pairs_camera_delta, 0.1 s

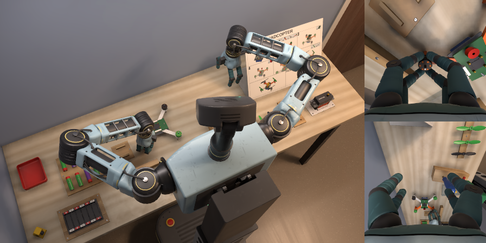R 192 -203 1493, -3 48 88, 44 80 -42, 85, tips 19 -51 131, 19 50 131, -19 51 131, -19 -50 131. L -157 110 1562, -3 48 88, 32 -83 46, 3, tips 19 10 130, 19 -10 130, -19 -8 130, -19 8 130. Base. Camera 1477, 3 -48 -88

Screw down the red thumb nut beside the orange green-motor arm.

R: position x=+0 y=+0 z=+0 grip=-1 thumb thumb_x=+0 thumb_y=+0 thumb_z=+0 index index_x=+0 index_y=+1 index_z=+0 middle middle_x=+0 middle_y=+0 middle_z=+0 ring ring_x=+0 ring_y=+0 ring_z=+0 | L: position x=-2 y=-1 z=+1 grip=+1 thumb thumb_x=+0 thumb_y=+0 thumb_z=+0 index index_x=+0 index_y=-1 index_z=+0 middle middle_x=+0 middle_y=+0 middle_z=+0 ring ring_x=+0 ring_y=+2 ring_z=+1 | base forward=+0 left=+0 turn_left=+0.0
